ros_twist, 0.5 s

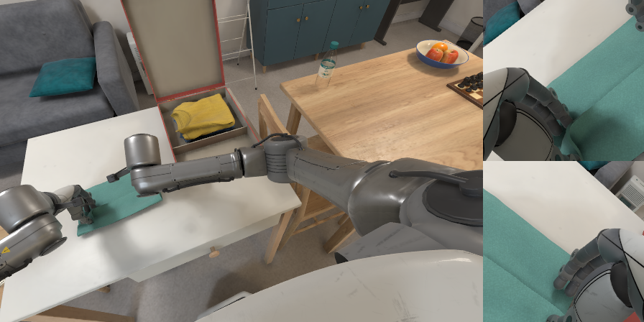R 612 78 33, -13 3 -99, 98 16 -13, 31, tips 15 27 134, 24 74 136, 7 74 135, -11 74 132. L 570 260 33, -13 -4 -99, -99 3 13, 30, tips 15 -27 134, 25 -73 135, 6 -74 135, -11 -74 131. Base. Head -24 53. Camera 123 -29 682, 54 -25 -80, -41 -91 0

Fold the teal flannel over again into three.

right_twist: {linear: {x: 0.037, y: 0.009, z: -0.005}, angular: {x: 0.07, y: -0.33, z: 0.00}}
right_gripper: {position: 0.031}
right_thumb: {thumb_x: 0.000, thumb_y: 0.000, thumb_z: 0.000}
right_index: {index_x: 0.000, index_y: 0.000, index_z: 0.000}
right_middle: {middle_x: 0.000, middle_y: 0.000, middle_z: 0.000}
right_ring: {ring_x: 0.000, ring_y: 0.000, ring_z: 0.000}
left_twist: {linear: {x: 0.050, y: 0.013, z: -0.006}, angular: {x: -0.01, y: -0.33, z: 0.00}}
left_gripper: {position: 0.030}
left_thumb: {thumb_x: 0.000, thumb_y: 0.000, thumb_z: 0.000}
left_index: {index_x: 0.000, index_y: 0.000, index_z: 0.000}
left_middle: {middle_x: 0.000, middle_y: 0.000, middle_z: 0.000}
left_ring: {ring_x: 0.000, ring_y: 0.000, ring_z: 0.000}
cmd_vel: {linear: {x: 0.000, y: 0.000}, angular: {z: 0.000}}
head: {pan: 0.00, tilt: 0.00}
